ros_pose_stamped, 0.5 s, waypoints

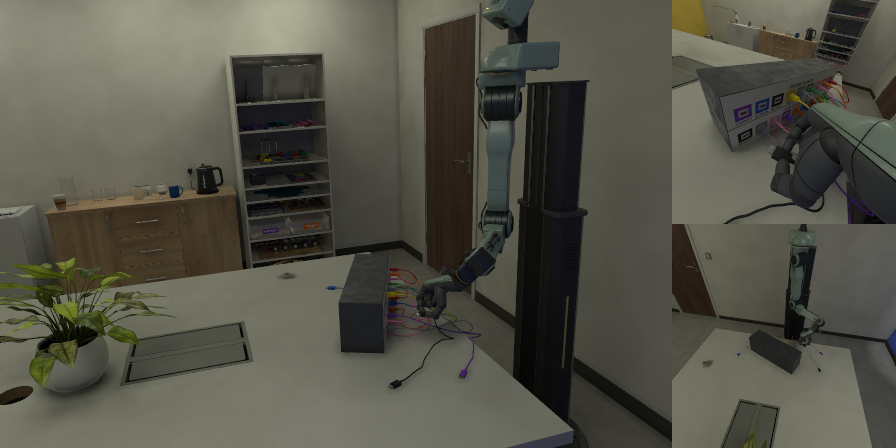R 419 187 862, 42 8 -90, 18 -98 0, 6, tips 22 38 128, 24 72 131, 8 54 76, -14 51 67. Base. Camera 927 1598 1574, -16 -95 -26, -98 18 -5
pose: {position: {x: 0.4188, y: 0.1871, z: 0.8624}, orientation: {x: -0.972, y: -0.089, z: -0.217, w: 0.021}}
gripper: {position: 0.0063}
thumb: {thumb_x: 0.0225, thumb_y: 0.0376, thumb_z: 0.1283}
index: {index_x: 0.0241, index_y: 0.0717, index_z: 0.1308}
middle: {middle_x: 0.0081, middle_y: 0.0544, middle_z: 0.0756}
ring: {ring_x: -0.0142, ring_y: 0.0512, ring_z: 0.0673}
base: {forward: 0.0000, left: 0.0000, turn_left: 0.000}

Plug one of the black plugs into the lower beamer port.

pose: {position: {x: 0.4543, y: 0.1752, z: 0.8036}, orientation: {x: -0.978, y: 0.067, z: -0.195, w: -0.023}}
gripper: {position: 0.0000}
thumb: {thumb_x: 0.0245, thumb_y: 0.0507, thumb_z: 0.1223}
index: {index_x: 0.0260, index_y: 0.0586, index_z: 0.1237}
middle: {middle_x: 0.0081, middle_y: 0.0544, middle_z: 0.0755}
ring: {ring_x: -0.0143, ring_y: 0.0512, ring_z: 0.0672}
